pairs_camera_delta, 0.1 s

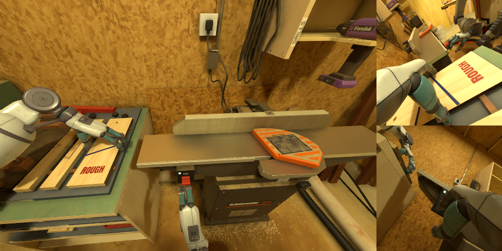R -14 303 534, -13 -18 98, -8 -98 -19, 50, tips 21 22 153, 30 93 155, 6 93 154. L -372 98 557, -1 76 64, -100 4 -7, 119, tips 21 8 153, 30 -134 150, 6 -134 152. Base. Head 0 40. Camera 1259, 0 -77 -64

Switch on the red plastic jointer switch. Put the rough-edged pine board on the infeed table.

R: position x=+0 y=-2 z=+0 rotation rx=-0.2 ry=+0.1 rz=-0.1 grip=+3 thumb thumb_x=+0 thumb_y=+0 thumb_z=+0 index index_x=+0 index_y=+0 index_z=+0 middle middle_x=-1 middle_y=+6 middle_z=+1 | L: position x=+0 y=+1 z=+1 rotation rx=+0.0 ry=+0.2 rz=-0.3 grip=-13 thumb thumb_x=+1 thumb_y=-33 thumb_z=+4 index index_x=-1 index_y=+20 index_z=+5 middle middle_x=+0 middle_y=+12 middle_z=+2 | base forward=+0 left=+0 turn_left=+0.0 | head pan=-0.1 tilt=+0.0
